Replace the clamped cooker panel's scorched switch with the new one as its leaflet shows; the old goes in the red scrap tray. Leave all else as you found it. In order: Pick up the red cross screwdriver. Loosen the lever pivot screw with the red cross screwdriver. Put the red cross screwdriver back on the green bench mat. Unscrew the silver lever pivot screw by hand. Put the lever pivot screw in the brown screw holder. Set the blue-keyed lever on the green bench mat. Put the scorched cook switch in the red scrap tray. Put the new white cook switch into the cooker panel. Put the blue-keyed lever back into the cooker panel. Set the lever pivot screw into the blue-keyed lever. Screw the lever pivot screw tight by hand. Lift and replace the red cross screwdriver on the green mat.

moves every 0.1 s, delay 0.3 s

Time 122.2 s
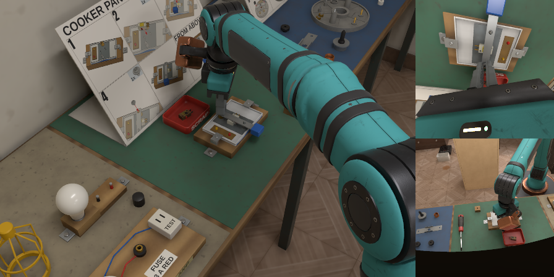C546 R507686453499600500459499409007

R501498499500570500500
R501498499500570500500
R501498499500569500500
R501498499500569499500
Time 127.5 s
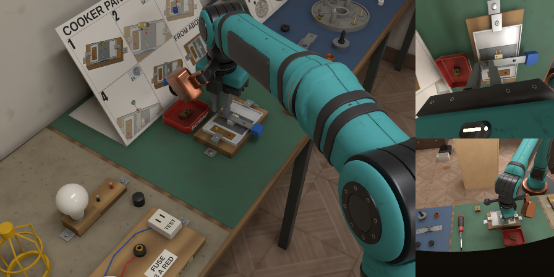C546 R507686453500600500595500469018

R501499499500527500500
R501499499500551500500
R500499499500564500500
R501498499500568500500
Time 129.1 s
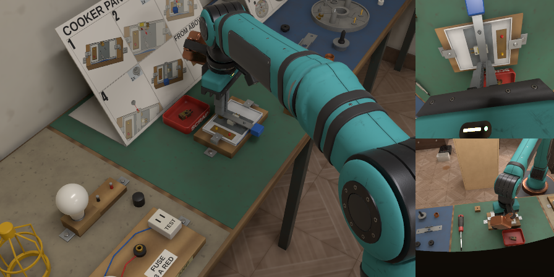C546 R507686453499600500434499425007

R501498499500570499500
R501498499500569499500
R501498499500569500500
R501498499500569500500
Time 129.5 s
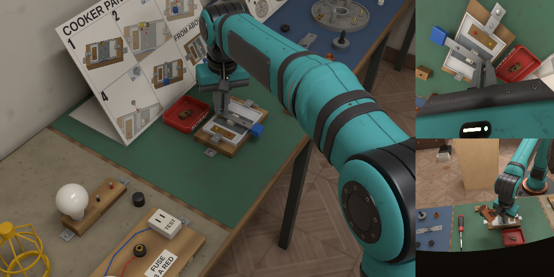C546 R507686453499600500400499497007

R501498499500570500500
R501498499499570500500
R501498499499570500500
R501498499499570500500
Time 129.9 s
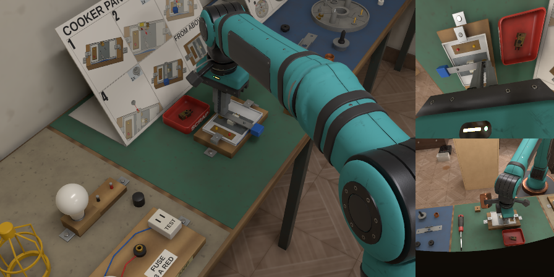C546 R507686453499600500429499571007

R500498499500570500500
R500498499500570500500
R500498499500570500500
R501498499500568500500
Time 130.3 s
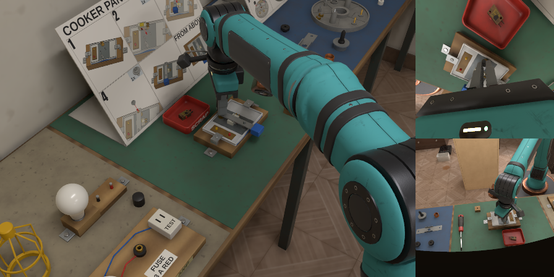C546 R507686453500600500503500600007

R501498499500551500500
R501498499500529501500
R501498499500511501500
hold
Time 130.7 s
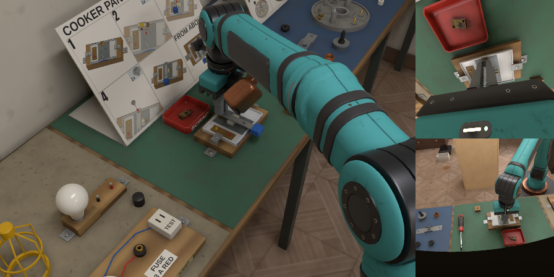C546 R507686453500600500568500574007

hold
hold
R501498499500501500517
hold
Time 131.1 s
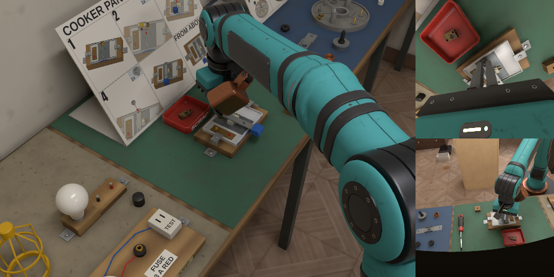C546 R507686453500600500584500555007

hold
R500499499500500500500
hold
hold
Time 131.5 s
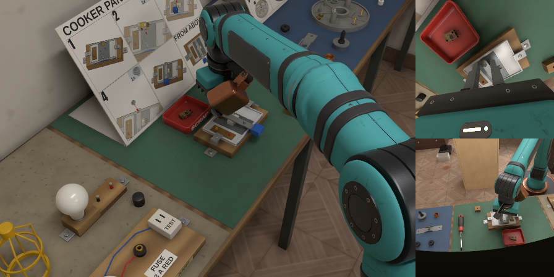C546 R507686453500600500584500554024

hold
R501494499500496500500
R502490500500490500500
R505484503501479501500
R509482507502468502506
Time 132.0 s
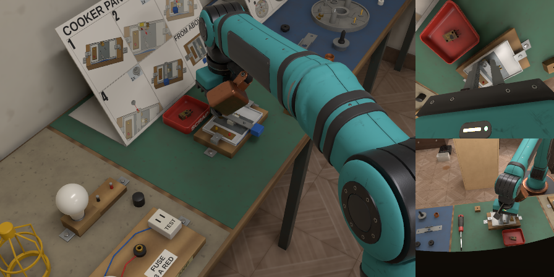C546 R507686453500600500584500555024

R515483514503456503500
R521486520505447503508
R525489525507442503500
R527491527509440504505
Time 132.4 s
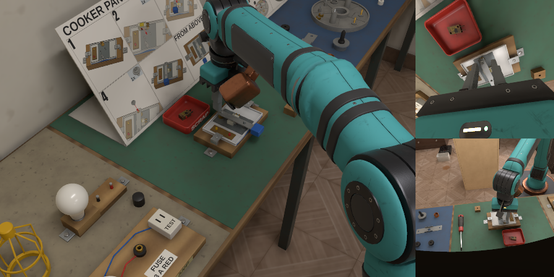C546 R509681455498600501562500579030

R528493527510440503500
R528494528511441502500
R528495528512441501505
R528496528514441501500
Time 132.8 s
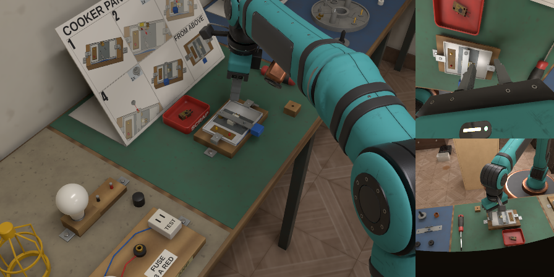C546 R518678464491599506498494600041

R527498527515441501500
R526499526517442500500
R525501525518443500505
R525503525520443499500
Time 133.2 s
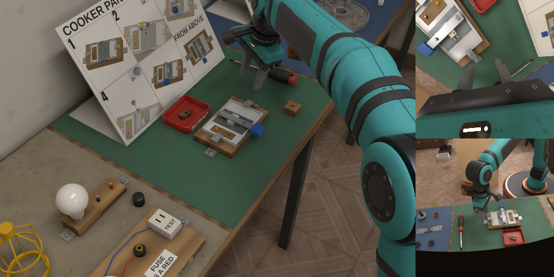C546 R527678474483598511435480574046

R525504525522444499500
R524504525523444498500
R524504524524445497500
R524504524526446495505
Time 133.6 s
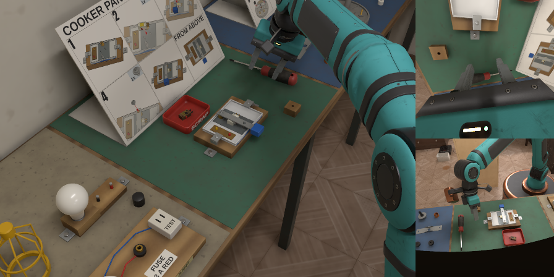C546 R535679483474595518405471512051

R524503523526448495500
R522502522525453495500
R518502517520463496500
R512501512515474497500
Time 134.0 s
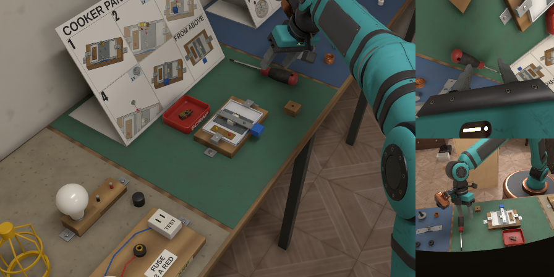C546 R543681491465590525417482447056

R507499506509486498500
hold
hold
R501499499
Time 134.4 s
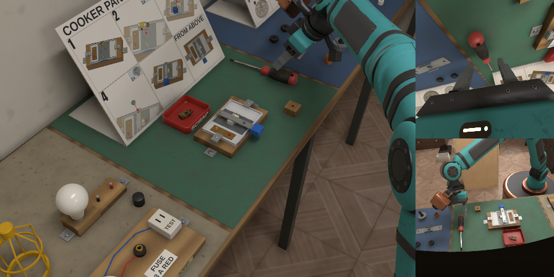C546 R548682496459587528442499419056

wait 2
R500504499500499500500
R498512499500497500500
R497523500500496500500
R497532500500496500500
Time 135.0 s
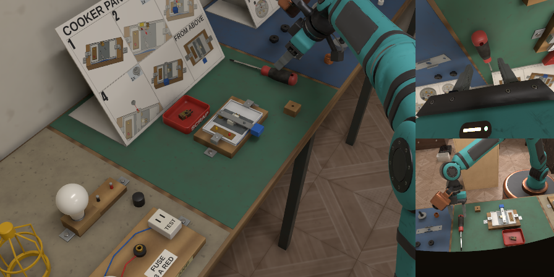C546 R548682496459587529443500418056

R498532500
R499524499
R500513499
R501505499
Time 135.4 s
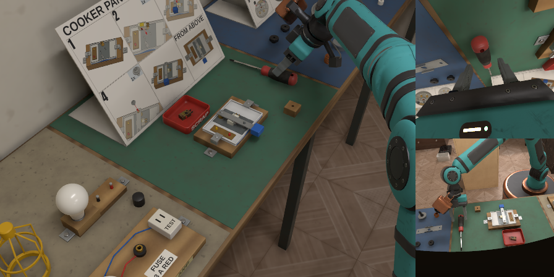C546 R547690497458587527446500416056

hold
hold
R501498499500500500460
R500498499500500500460
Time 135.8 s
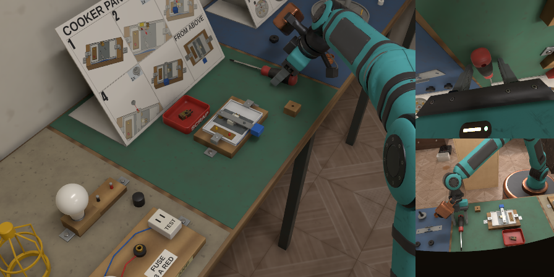C546 R547695497458587527446500416056

R500498499500500500460
R500499499501500500467
hold
hold
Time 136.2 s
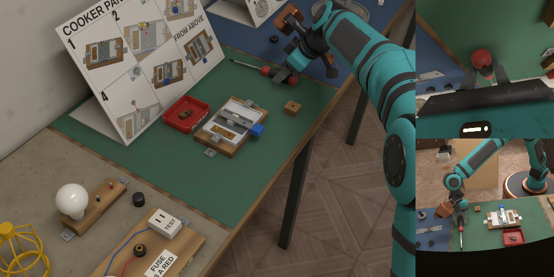C546 R547695497458587526446500416033

hold
R502493500501498499500
R503487502503496497500
R505476504507493494500
R506467504512489490500
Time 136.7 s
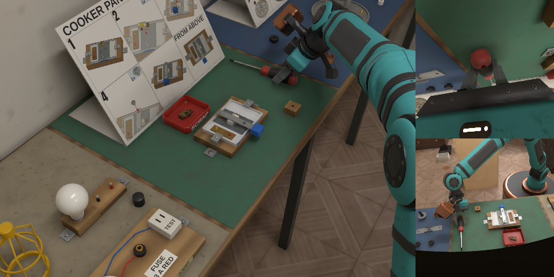C546 R547695497458587527446501416032

R507461500516484485500
R506459493519480480500
R503460486521477476500
R499459480522475474500
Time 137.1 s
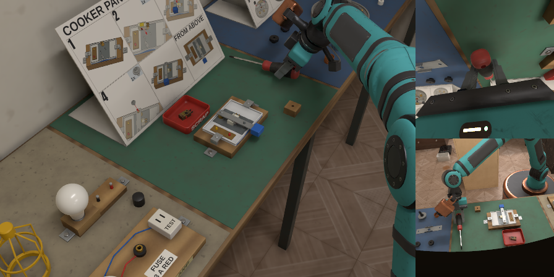C546 R549688498463587531455512411032

R494458475521474471500
R489457472520474470500
R484455469518475468500
R478453467517476468500
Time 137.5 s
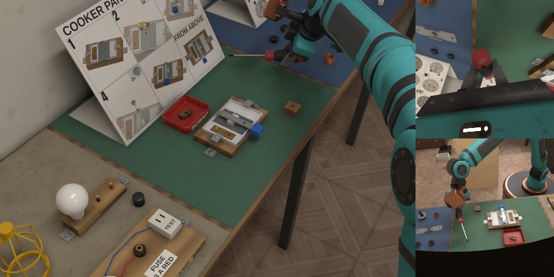C546 R549675494477587544488542410032

R472453464515476467500
R467454461514476466500
R461456457513477464500
R457458454512478463500
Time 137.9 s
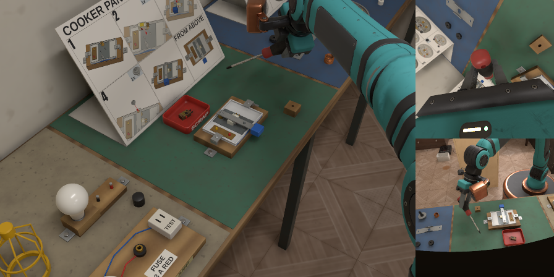C546 R544663485492583556526555421032

R452463452510480463500
R451469453508481464500
R453481459507484467500
R458492466505487470500
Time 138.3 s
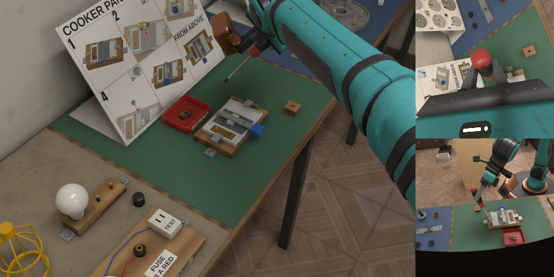C546 R530647470510572569572543445032

R467503477504490476500
R475511487503493482500
R484513494502495489500
R490511497501497493500
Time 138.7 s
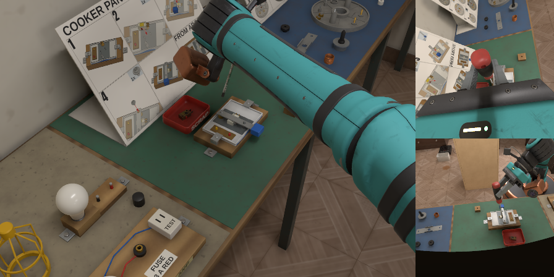C546 R514641457523560577592514462032

hold
hold
hold
hold
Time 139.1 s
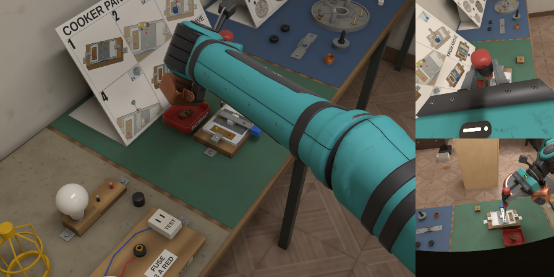C546 R508645455526555579595501468032

R501500499500500500500
R501502499
R501504498
R501505498
R501505498
R501505499
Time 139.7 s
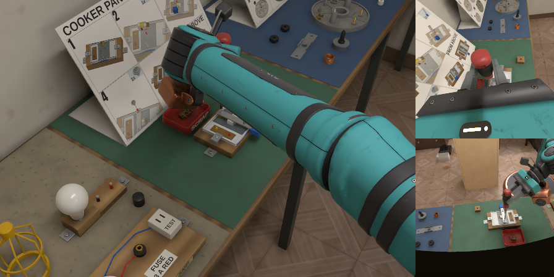C546 R508646455526555579595500468032

R501504499
R501498499
hold
hold
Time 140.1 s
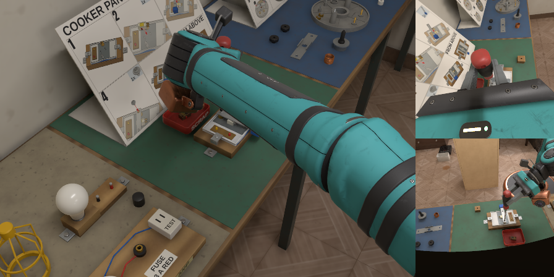C546 R508648455526554580595501468032

hold
hold
hold
R501499498500501500500
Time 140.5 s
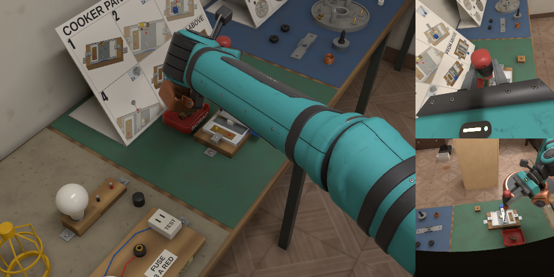C546 R508648455526555580595501468032

R501500498500506499500
R501500498499512499500
R501501499499516499500
R502501499499518500500
R502501498500518500500
R502501498500518500500
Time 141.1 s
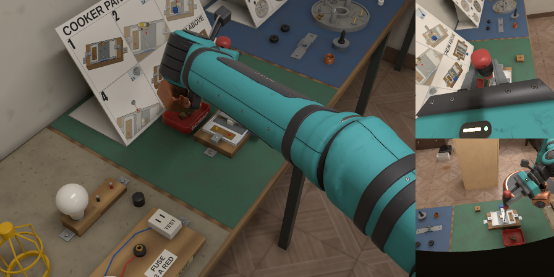C546 R508648455533554577592500461032

R501501498500518500500
R502501499500518500500
R502501499500518500500
R502501499500518501500
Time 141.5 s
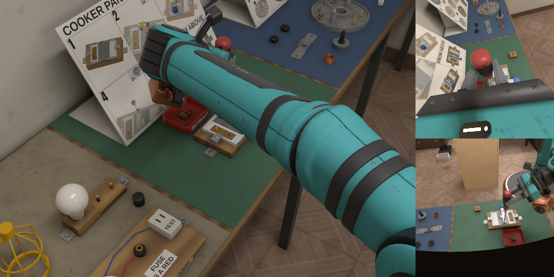C546 R508648454548555569582500443032

R502501498501518501500
R501501498501519500500
R501501498501519500500
R501501499501519500500
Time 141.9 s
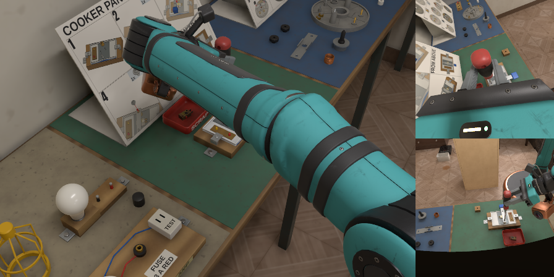C546 R508648454561555557569499427032

R502501499501519501500
R502500499501518501500
R501498499500499500500
hold
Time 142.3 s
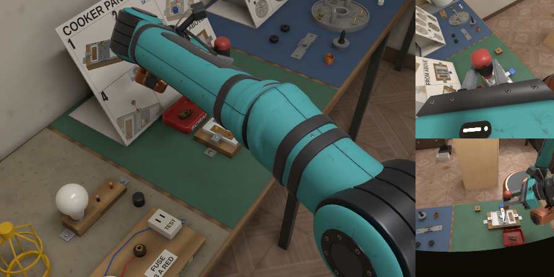C546 R508648454571555544553499415032

hold
hold
hold
R501496498
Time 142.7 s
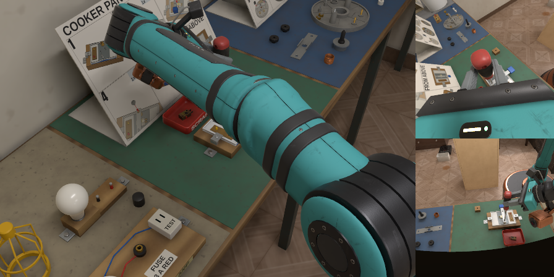C546 R508648454572554544552501414033

R502493498
R505485497500501503500
R510478497501502506500
R520477502504504514500
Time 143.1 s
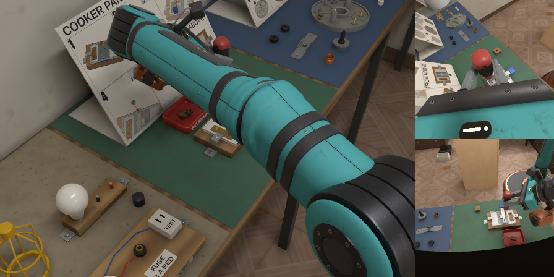C546 R508648454572555543552500415033

R530481509506506521500
R541493520507509529500
R549507530507512535500
R552523538507514539500
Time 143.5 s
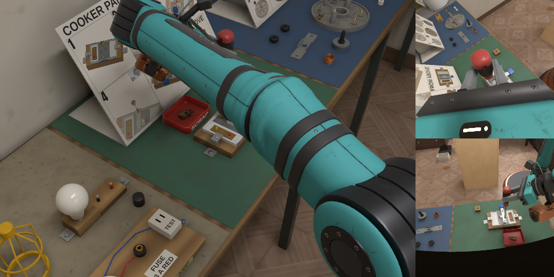C546 R512642454568560542549506413033

R551532543506516540500
R547539544504517541500
R542544544502519541500
R537548544500520541500
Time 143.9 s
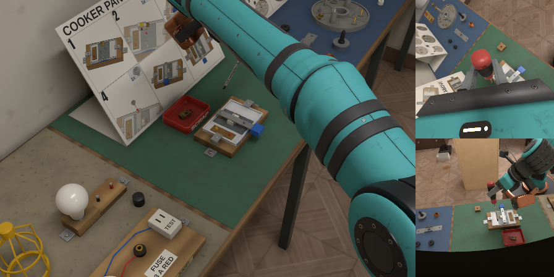C546 R526644463549577540533527409033

R531550544498520541500
R524551543496520540500
R518551542494520539500
R511549536492519536500
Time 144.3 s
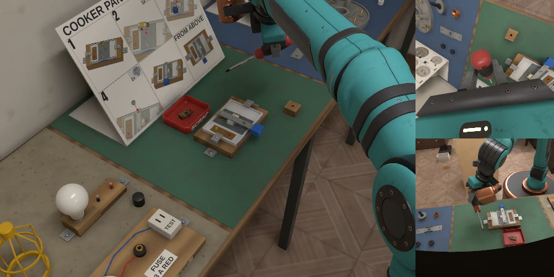C546 R540659477516592536497537407033

R506547529491517533500
R501543518492514526500
R499539508494510520500
R498532501496506513500
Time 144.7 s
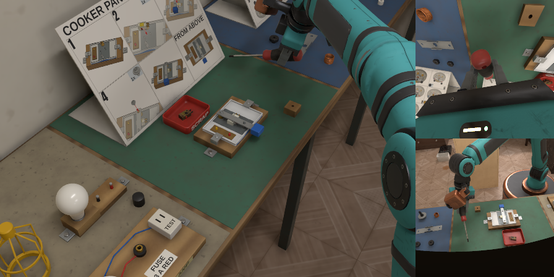C546 R547676492482593531461522411033

R499525498497504509500
R500517498
R500509498
R500503498
